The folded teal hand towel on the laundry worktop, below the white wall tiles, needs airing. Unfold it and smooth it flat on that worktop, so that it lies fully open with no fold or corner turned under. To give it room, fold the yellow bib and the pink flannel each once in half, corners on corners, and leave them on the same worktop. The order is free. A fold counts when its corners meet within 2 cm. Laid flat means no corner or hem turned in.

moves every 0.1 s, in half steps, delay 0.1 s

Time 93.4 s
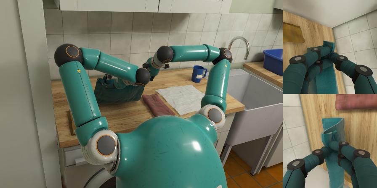C529 R518626518470576557530564430000t500492646i512506647m488504646e606587510 L473626496429543556499420560000t500508646i512493648m488498645e448576438

R527570440466500484500 L530570437474494484500t500492497
R526568441466500484500 L530568440476494482500
R526574444464498482500 L527572443474494481500
R523576447464498485500 L524574446474494481500
R522580451466500484500e493522516 L523578450476494482500e503526525
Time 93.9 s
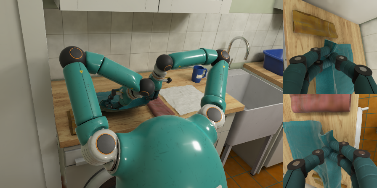C529 R526646501483594530538534414000t500492646i512507647m488502646e605590512 L480645479435564540484437576000t500507646i512492648m488498645e450579444

R520580456467500485500e490524516 L523580453477494484500m500501499
R517578461469498487500e489532520 L519576460478494485500
R513574469473498488500e488534522 L515572467480496486500
R509566479477500489500e489532520 L511564477483496489500
R507558484481500491500 L508556483486496492500
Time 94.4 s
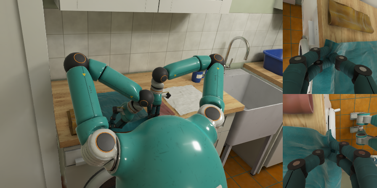C529 R531667490495600503541505409000t500493646i512507648m488501645e602597517 L485666468443579523473456586000t500507646i512492648m488498645e451588452

R504544490486500495500 L505544489490498493500
R504536493489500495500 L503534491491500495500
R501518496t500500498i500499498m500505500 L503518494t500500498i500502497m500494501
Rt500488500i500511499m500517502 L501502499t500513500i500490499m500483502
R501498499t500479500i500519499m500523501 L501494499t500521500i500481499m500479502
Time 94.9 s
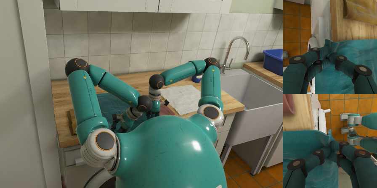C529 R532676487500600492541493409000t500492645i512508647m488503645e599604521 L487675466446583516470464588000t500507645i512492648m488496645e450595457

R501498499t500479501i500521500m500522501 L500494500t500522500i500480499m500477501
R500498500t500487500i500514500 L499494499t500513500m500485500
R500496500 L500494500i500494500m500492500
L501494499i500498500
R501498499 L501494499
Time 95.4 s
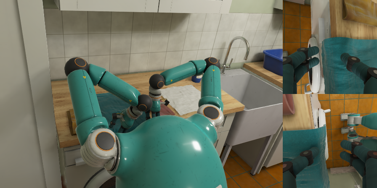C529 R532675487500600493541493409039t500471645i512528647m488527647e600603521 L487674465446583516470464588039t500529645i512472647m488472646e450594456

Rm500501500
hold
hold
hold
hold
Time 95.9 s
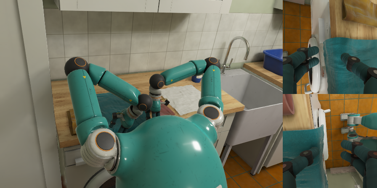C529 R532675487500600493541493409040t500471645i512528647m488528647e600603521 L487673465446583516470464588040t500529645i512472647m488472647e450594456

hold
R501498499
hold
R500500500
hold
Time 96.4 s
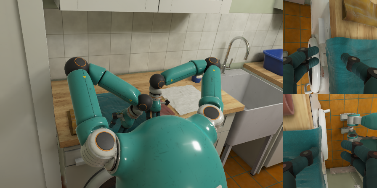C529 R532675487500600493541493409040t500471645i512528647m488528647e600603520 L487673465446583516470464588040t500529645i512472647m488472647e450594456

hold
hold
hold
R501478496t500493500i500507500m500507500 L500480497
R503456494t500485500i500515500m500515500 L498462496
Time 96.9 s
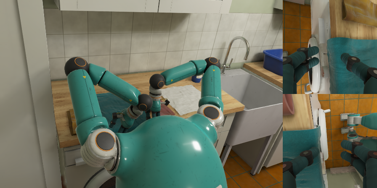C529 R532675487500600493541493409040t500471645i512528647m488528647e600603520 L487673465446583516470464588040t500529645i512472647m488472647e450594456

R500454497501496501500t500477500i500523500m500523500 L498458496500498497500
R497468503504490498500t500473500i500527500m500527500 L498464496498496493500
R483482517511474494500t500477500i500525500m500526500 L494464497498494484500
R465490533520458491500t500485500e448484503 L490462499498492476500
R446494554524452492500t500491499e435488502 L487462499498490468500
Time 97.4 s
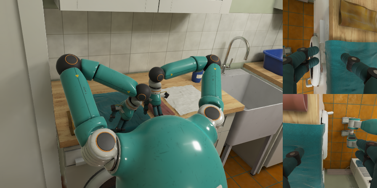C529 R530666489503600498553497415103t500440646i512560647m488560647e598599519 L486662464453587513464467587040t500529645i512472647m488472647e444589449

R432496568524452492500e429496502 L489462497498488465500
R427498577522454491500t500497500 L487464496498488468500
R427498580521456492500 L486468498498490468500
R428498578521458492500 L484472499496490466500
R427500577522456494500 L484478499496488466500
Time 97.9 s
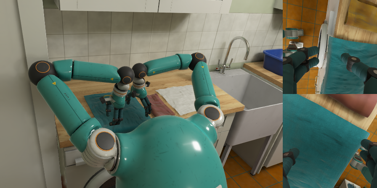C529 R512665508506598520584506446115t500433646i512565647m488565647e581599520 L483653463481598508448483584040t500529645i512472647m488472647e426591433

R425502578525452494500e448506494 L484486499498490470500
R425502578525448494500e453506494 L486492500498492473500
R425504575527448492500e456508494 L489496500498492479500
R424508574525448494500 L492498500498494484500
R425516575524448492500
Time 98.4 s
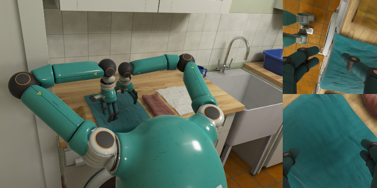C529 R494665527500591540599507485115t500433646i512565647m488565647e567601519 L481650463504600506439498579040t500529645i512472647m488472647e415597420

R427518577527448492500
R435520574527448492500
R445522569522450494500
R459526560517464497500
R471530550511478500500
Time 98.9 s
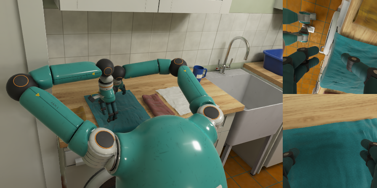C529 R475670549483581556594496535115t500433646i512565647m488566647e559608519 L480650463507600505439500579040t500529645i512472647m488472647e414598419

R480534539506490500500
R487534529
R493520516
hold
R500500500
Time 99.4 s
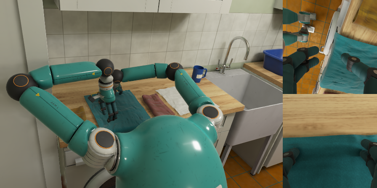C529 R471677557479579558591494541115t500433646i512565647m488566647e556614520 L480650463507600505439500579040t500529645i512472647m488472647e414598419

hold
L499500501
R499502501
R499504501
R499506504
R499506504
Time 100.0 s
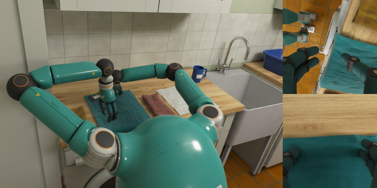C529 R471678557479579558591494541115t500433646i512565647m488566647e556615520 L480650463507600505439500579040t500529645i512472647m488472647e414598419

R499506504
R499506504t500501500
hold
L500500500
Rt500501500
Rm500499500
hold
R500506503
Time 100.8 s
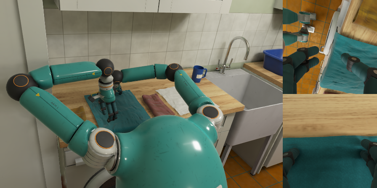C529 R470679558479579558591495541115t500433645i512565647m488566647e556616520 L480650463507600505439500579040t500529645i512472647m488472647e414598419

Rm500499500
hold
R500506503m500498500
R500508503t500502500
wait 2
Rt500502501
R497506509
R489506523
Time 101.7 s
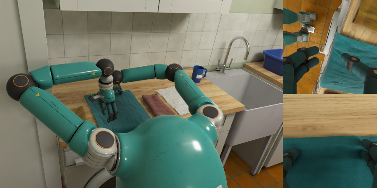C529 R470679558479579558591495541115t500433645i512565647m488566646e555616520 L480650463507600505439500579040t500529645i512472647m488472647e414598419

R484506537
R483506544m500498501
R480506547
R480506547
R478506549m500498501
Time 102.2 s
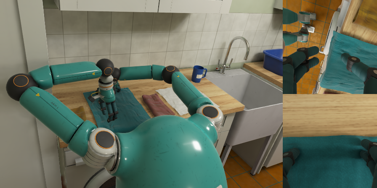C529 R466679567479579558591495541114t500434645i512565647m488566646e551619518 L480650463507600505439500579040t500529645i512472647m488472647e414598419

R478506549
R478506546
R483506541
R485506533
R493506519
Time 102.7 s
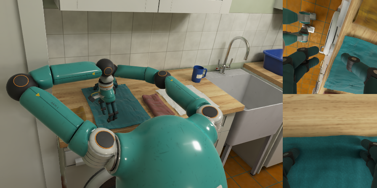C529 R461679578479579557591495541114t500434645i512565647m488565647e541625514 L480650463507600505439500579040t500529645i512472647m488472647e414598419

R499506507
hold
hold
R503484500
R506462497t500505500i500497499m500495500
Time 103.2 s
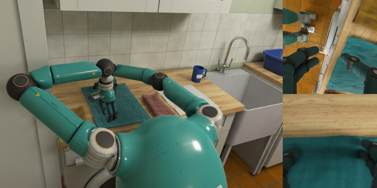C529 R460679580479579558591495541114t500434645i512565647m488565647e538627512 L480650463507600505439500579040t500529645i512472647m488472647e414598419

R515446493493500499500t500512500i500489500m500489500
R531444488484502496500i500489500m500489500
R561446492480504495500t500508500i500488500m500489500
R585452495477504495500t500505500i500489500m500489500
R602460498477504495500t500504500i500489500m500489500
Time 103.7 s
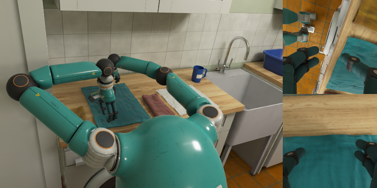C529 R467667578482584551592496540091t500445646i512554647m488553647e545618515 L480650463507600505439500579040t500529645i512472647m488472647e414598419

R606468499477502495500t500505500i500488500m500489500
R608478500477502495500t500507500i500488500m500489500
R608488500479504493500t500509500i500489500m500489500
R609496502479506493500t500509500i500495500m500495500
R609498502480508495500t500509500i500496500m500495500
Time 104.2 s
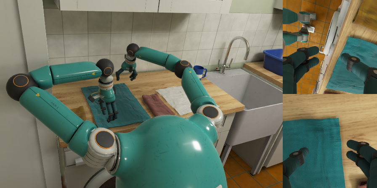C529 R495659577487593534593500537067t500453646i512537647m488538647e569611523 L480650463507600505439500579040t500529645i512472647m488472647e414598419

R609500502481508493500t500510500
R609502502481508493500t500501499i500496499m500496499
R609502505481508493500t500504499i500494499m500494499
R610502506481508493500t500501500i500499500m500499500
R610502506483508495500t500506500i500498500m500498500
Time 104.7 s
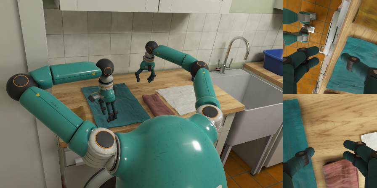C529 R525659578493598518595501531053t500462645i512532646m488532646e589611524 L480650463507600505439500579040t500529645i512472647m488472647e414598419

R609504507483508495500t500503500i500502500m500503500e554496493
R599504509484508493500i500502500
R586502508486506495500
R568502507490504496500
R551504504493504496500
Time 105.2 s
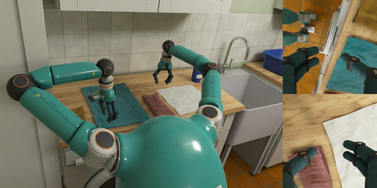C529 R552659579499600504597500524049t500466645i512532646m488533646e603611523 L480650463507600505439500579040t500529645i512472647m488472647e414598419

R526502502
R507500501
R500500500500500500500
hold
hold
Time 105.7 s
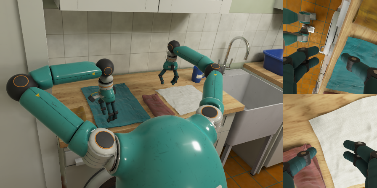C529 R559660580500600500598499522049t500466645i512533646m488533646e606612522 L480650463507600505439500579040t500529645i512472647m488472647e414598419

hold
hold
hold
hold
hold
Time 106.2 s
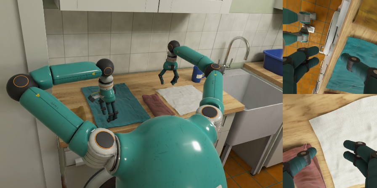C529 R559660580500600500598500522049t500466645i512533646m488533646e606612522 L480650463507600505439500579040t500529645i512472647m488472647e414598419

done
